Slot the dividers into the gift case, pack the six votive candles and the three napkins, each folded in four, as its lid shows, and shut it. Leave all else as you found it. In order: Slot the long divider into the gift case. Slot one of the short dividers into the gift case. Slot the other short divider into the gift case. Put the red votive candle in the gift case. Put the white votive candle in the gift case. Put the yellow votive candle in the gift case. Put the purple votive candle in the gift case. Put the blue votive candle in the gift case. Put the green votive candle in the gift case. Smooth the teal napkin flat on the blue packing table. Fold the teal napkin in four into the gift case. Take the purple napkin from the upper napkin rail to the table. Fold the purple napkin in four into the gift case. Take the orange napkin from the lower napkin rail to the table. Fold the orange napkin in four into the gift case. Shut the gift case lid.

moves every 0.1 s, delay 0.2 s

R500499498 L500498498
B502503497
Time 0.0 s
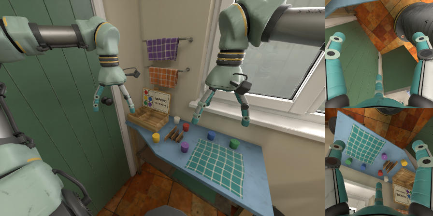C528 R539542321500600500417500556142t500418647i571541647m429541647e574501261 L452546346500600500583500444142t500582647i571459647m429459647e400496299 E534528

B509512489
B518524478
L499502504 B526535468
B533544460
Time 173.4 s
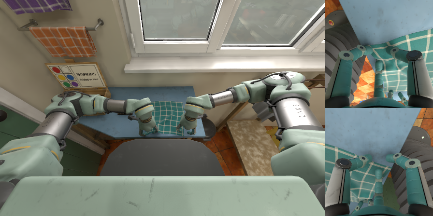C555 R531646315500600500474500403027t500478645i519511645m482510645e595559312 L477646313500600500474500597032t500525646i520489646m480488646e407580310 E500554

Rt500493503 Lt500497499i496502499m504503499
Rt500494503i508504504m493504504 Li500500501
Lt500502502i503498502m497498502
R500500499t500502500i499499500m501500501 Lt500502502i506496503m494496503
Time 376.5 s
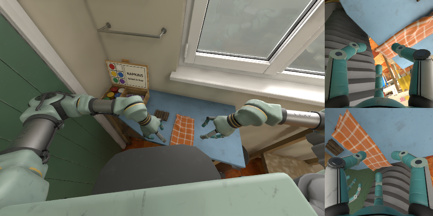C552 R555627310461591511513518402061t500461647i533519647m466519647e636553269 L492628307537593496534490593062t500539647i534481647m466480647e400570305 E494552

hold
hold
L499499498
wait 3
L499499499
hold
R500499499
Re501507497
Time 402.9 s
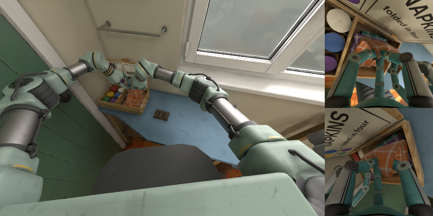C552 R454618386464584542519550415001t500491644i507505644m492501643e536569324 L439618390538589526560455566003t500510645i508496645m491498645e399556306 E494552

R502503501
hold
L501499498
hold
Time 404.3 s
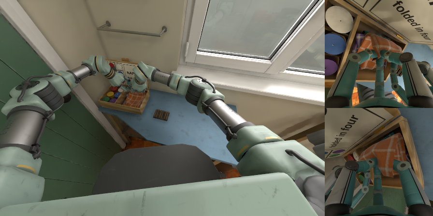C552 R453622384467586538520546414001t500491644i507505644m492501643e534569324 L438622388536590523561458567003t500510645i508496645m491498645e399558306 E494552

R493509480490499496500 L493508480492501504500
R493511481490499496500 L494509480492501504500
R493512482490499496500 L494511481492501504500
R493512483491499496500 L494511482492501504500
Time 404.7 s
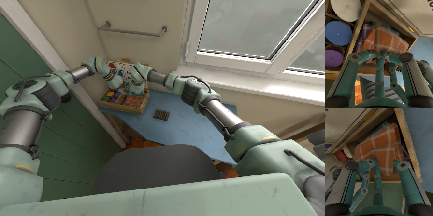C552 R450625377471592528523535409001t500491644i507505644m492501643e528568323 L435625381532594514564467570003t500511645i508496645m491498645e398557305 E494552

R494511483492499497500 L494510483492501504500
R495510485493500497500 L495509485493501503500
R497507487494500498500 L497506488495501503500
R498505491 L498504491497501502500
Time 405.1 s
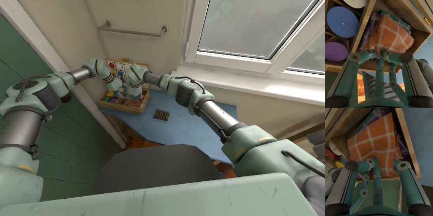C552 R448630372474595519525525407001t500491644i507505644m492501643e522568321 L433629376529596506566476572003t500510645i508496645m491498645e398557305 E494552

R500502494497500499500
L500500496499500501500
hold
hold
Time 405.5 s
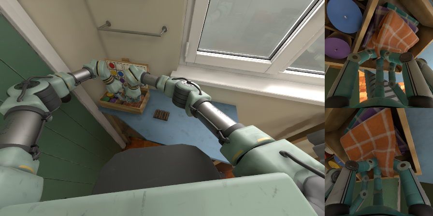C552 R447631370475596515525521406001t500491644i507505644m492501643e519569320 L432630374527596503567479572003t500510645i508496645m491498645e398557305 E494552

hold
hold
hold
hold
L500498498
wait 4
Rt500508496i488492492m512497493
Rt500506497i491494494m510498495
R503498498t500505498i492495495m509499496
Rt500501500i498498499m503502500
Rt500493502i506503502m495507503
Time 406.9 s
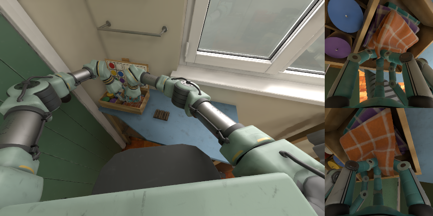C552 R447631370476596515525521406001t500491644i507505644m492501643e519568320 L432630374527596503567479572003t500511645i508496645m491498645e398557305 E494552

R503498498t500491502i509504502m492508503
R503498498t500491502i509504502m491509503
Rt500496501i505503501m495504501
Ri502501500
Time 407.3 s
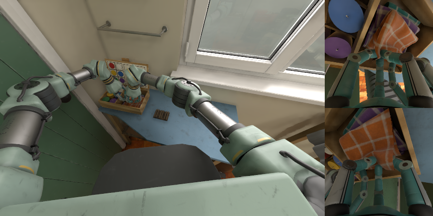C552 R448631370476596515525521406015t500483646i513508646m487507646e519568320 L432630374527596503566479572003t500510645i508496645m491498645e398557305 E494552

hold
Rt500498500i502501500m498501500
R502498498
hold
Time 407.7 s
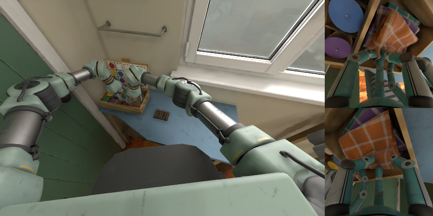C552 R448631370476596515525521406022t500481647i516509646m483510647e520568320 L432630374527596503566479572003t500510645i508496645m491498645e398557305 E494552

hold
R503498498t500498500i502501500m499501500
R504497497
R506496497t500498500i502501500m498501500
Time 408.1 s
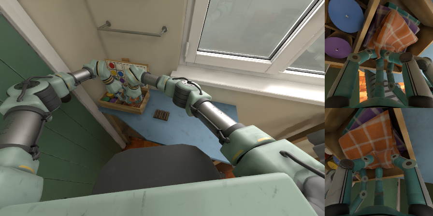C552 R448631370476596515525521406027t500479647i518511647m482511647e520568320 L432630374527596503567479572003t500510645i508496645m491498645e398557305 E494552

R508495496
R510494496t500499500i501501500
R511494495
R511493495e511504502 Lt500497499i494503497
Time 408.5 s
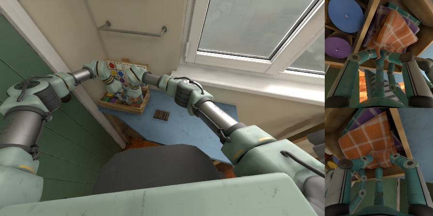C552 R449631370476596515525521405030t500477647i520512647m480512647e522569321 L432630374527596503567479572003t500510645i508496645m491498645e398557305 E494552

R509493496 Li495503497m506500497
R508492496t500499500i501500500m499500500 L501498498t500498499i496502497m505500498
R507492496 Lt500501500i500500499m502498499
R507491496 Lt500506501i505497501m496495501
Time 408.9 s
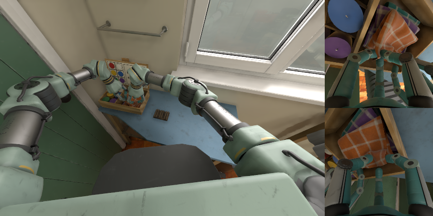C552 R452629369476596515525521406032t500476647i521512647m480512647e527569322 L432630374527596503567479572003t500510645i508495645m491497645e398557305 E494552

R507491496 Lt500507502i507496502m494494502
R506491497 Lt500508502i509495502m491494502
R506491497 Lt500505501i506497501m494496501
R506491497 L501497498t500504500i504498500m496498500
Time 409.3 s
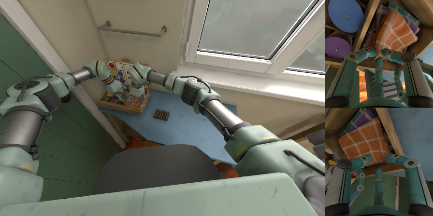C552 R454626368476596515525521406033t500475647i521512647m479512647e530568323 L432630374527596503567479572017t500517647i514492647m486492646e398557305 E494552

R506491497 Lm498499500
R506491497 Lt500502500i502499500m498499500
R505491497 L501496498
R505490496 L500493499t500503500i503498500m497498500
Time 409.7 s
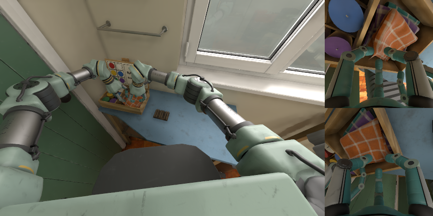C552 R455624367476596515525521406033t500475647i521512647m479512647e531567324 L432630374527596503566479572025t500521647i518490647m482490646e398557305 E494552

R505488496 L498488499
R505485496t500499500i501501500m499501500 L497482499t500503500i503498500m497498500
R506482496501500501500 L495477498
R506478495503500502500t500498500i502501500m498501500 L494471497502500500500t500502500i502499500m498499500
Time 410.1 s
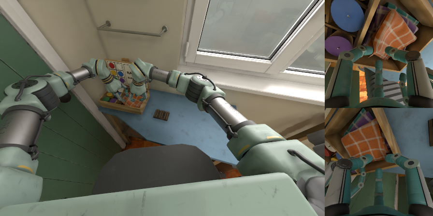C552 R457621366476596515525521406033t500475647i521512647m479512647e534566325 L431628374527596503566479572033t500524647i521488647m479488646e397556305 E494552

R508473493506500505500 L492464495505499501500t500502500
R509468491509500507500t500498500i502501500m498501500 L490457493508499501500t500502500i502499500m498499500
R511464490512501509500 L489451492511498501500t500502500
R510465490512501509500 L490452492511499501500
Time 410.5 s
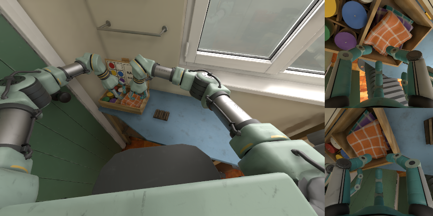C552 R458615365473595518524525406037t500473647i523513647m477513647e537564325 L429620374527596505566478571037t500527647i523487647m477487646e395552303 E494552

R509470492510501508500 L491459493509499501500
R506478494507500505500 L494471495507499501500
R504487496504500503500 L497483497
L499492498
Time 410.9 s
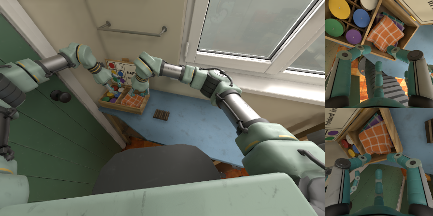C552 R460605363465589530521538410039t500472647i524514647m476514647e548562327 L425606372525595516566471569040t500528647i524486647m476486646e385544297 E494552

hold
hold
hold
B500499500
B498490497
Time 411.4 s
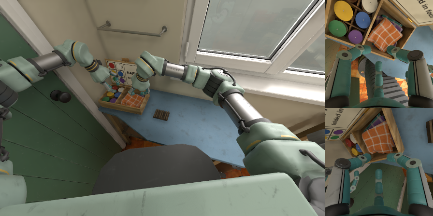C552 R461603363464588532520541411039t500472647i524514647m476514647e550562327 L424603372525595519565469569040t500528647i524486647m476486646e383542295 E494552

B493476493
R505498499 B489461490
B487454488
B488455488
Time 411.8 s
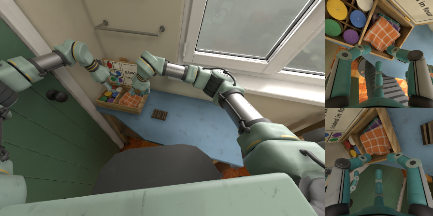C552 R463603363464588532520540411039t500472647i524514647m476514647e554562326 L426604372526595519565469569040t500528647i524486647m476486646e386542295 E494552

B491467490
B496484495
hold
hold
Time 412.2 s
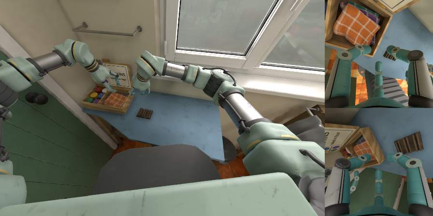C552 R459602363462587532520541411039t500472647i524514647m476514647e545562328 L423602372524595519566470569040t500528647i524486647m476486646e378543296 E494552

hold
hold
hold
hold
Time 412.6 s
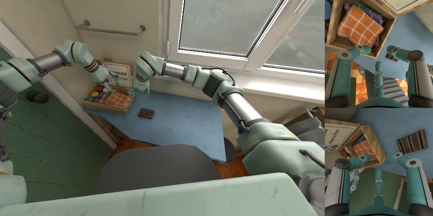C552 R461603363464588532521541411039t500472647i524514647m476514647e552562327 L425604372525595519565469569040t500528647i524486647m476486646e385543295 E494552

hold
hold
hold
hold
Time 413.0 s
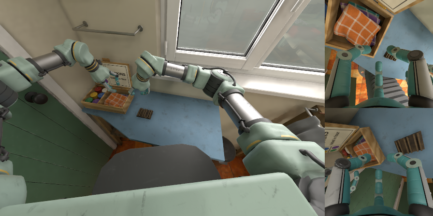C552 R461603363463588532520541411039t500472647i524514647m476514647e549562327 L424603372525595519565469569040t500528647i524486647m476486646e382543295 E494552

hold
hold
hold
R502497496t500498500i501501500m499501500 L498495500501498500500t500502500i502499500m498499500
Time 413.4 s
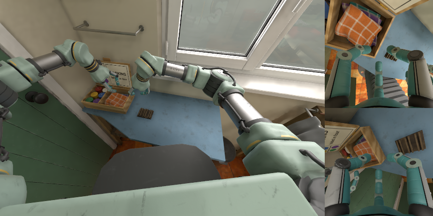C552 R461603363464588532520541411039t500472647i524514647m476514647e550562327 L425603372525595519565469569040t500528647i524486647m476486646e383543295 E494552

R504496493t500497500i503502500m497502500 L495491503502496500500t500504500i503498500m497498500
R508493487t500497500 L490483507505493499500t500503500m497498500
R513490482t500497500m497502500 L486475511507490499500t500503500i503498500m497498500
R517487476i502501500 L481466515509486499500t500502500m497499500
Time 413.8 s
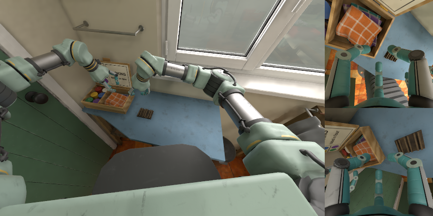C552 R462602361464588532520541411045t500470647i526515647m474515647e551562327 L423602373525595521563468571045t500531647i526485647m474485647e382542295 E494552

R520484472t500498500m498501500 L478460518510483498500t500503500i503498500m497498500
R523484469 L476457521512481498500m498499500
R525484468499500500500 L475458523512481498500t500503500i503499500m498499500
R530486467497500499500 L477463525513482497500
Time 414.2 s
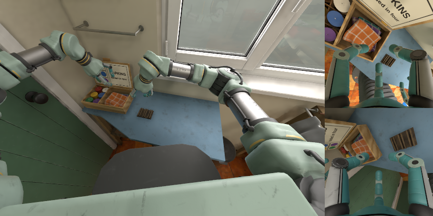C552 R467598354463587532520541411049t500467647i528516647m472516647e557559327 L416591379522591534550459576052t500534647i529483647m470483647e379538292 E494552

R536488466495501499500 L481470526512484497500t500502500i502499500m498499500
R543491465493501498500 L485479528512486496500
R549494465492501498500 L489486530512487495500t500502500i502499500m498499500
R553497465491501498500 L491493531512488495500
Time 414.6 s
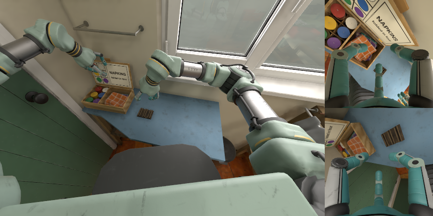C552 R475595345464588530520538410050t500467647i528516647m471517647e564557327 L410582387518586548536449578056t500536647i532482647m469482647e379537291 E494552

R555498465490502498500 L493496531512489494500
R554499465490502498500 L494498531512491495500
R552499467490502498500 L495500531511492495500
R546499471492501498500 L497502530509493496500
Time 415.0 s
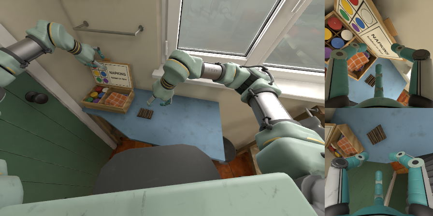C552 R493594333466592521519528406050t500467647i528516647m471517647e581557323 L406579398515578561522437574060t500538647i533481647m467481647e380540293 E494552

R539499476494501498500 L499505528507494497500
R530499482 L501506524
R522499487498500499500 L503507519
R514499491 L503506514
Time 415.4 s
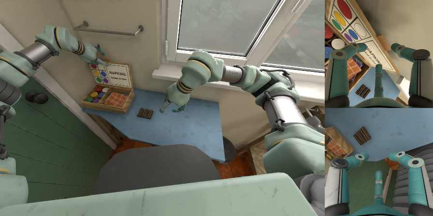C552 R505594326468594515518522404050t500467647i528516647m471517647e590557319 L405580407514572568515431571060t500538647i533481647m467481647e384543296 E494552

R509499494499500500500 L503505509
L503503504501500500500
hold
L501499499
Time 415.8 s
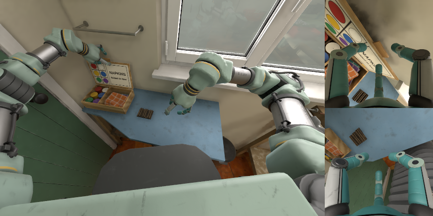C552 R510594323469594514518520404050t500467647i528516647m471517647e596557316 L406583412514571569514430570060t500538647i533481647m467481647e389545301 E494552

hold
hold
hold
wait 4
R499499499
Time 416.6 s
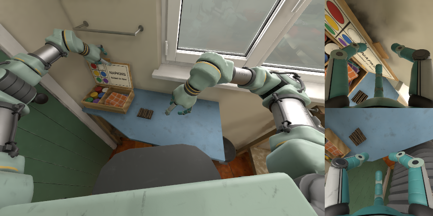C552 R510594323469594514518520404050t500467647i528516647m471517647e596557316 L406583412514571569514429569060t500538647i533481647m467481647e389545301 E494552

hold
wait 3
L501500499t500499500i499500500
L501503499m501500500
L501507500t500496499i494503499m505503499
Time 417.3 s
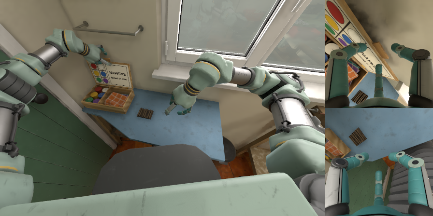C552 R509594323469594514518520404050t500467647i528516647m471517647e596557316 L406583412514571569514429569060t500538647i533481647m467481647e389545301 E494552

L501510500t500496500i497502500m503502500
L501512500t500497499i496502499m504502499
L501512500t500498500i498501500m502501500
L501510498t500498500i497502500m502501500
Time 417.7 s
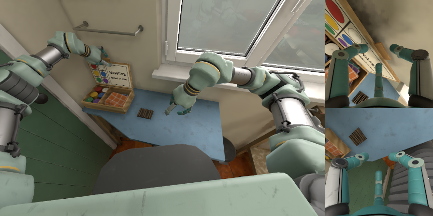C552 R509594323469594514518520404050t500467647i528516647m471517647e596557316 L406586413514571569514429569051t500534646i529483647m471483646e390547301 E494552

L500507495t500495499i493504498m506504498
L499501490t500496500i497502500m503502500
L498497485t500499500i498501500
L497494481501500500500t500497499i496502499m504502499
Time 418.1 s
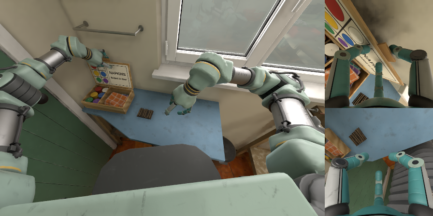C552 R509594323469594514518520404050t500467647i528516647m471517647e595557316 L406589412514571569514429569042t500531646i524486645m475486645e389549301 E494552

L496493479t500493498i492505497m508505497
L496493478t500491498i490506497m509505497
L497494477t500496499i496502499m504502499
L497495477t500496499i496503499m504502499
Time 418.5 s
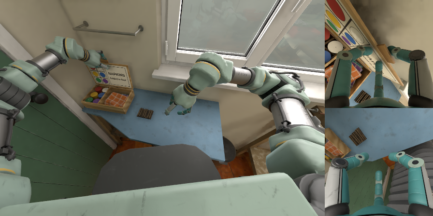C552 R509594323469594514518520404050t500467647i528516647m471517647e596557316 L405587407514570570514429569028t500525645i518490644m482490643e383548296 E494552

L497496477
L497498477501500500500t500495499i495503499m504503499
L497499477m504502499
L496500477t500496500i496502499
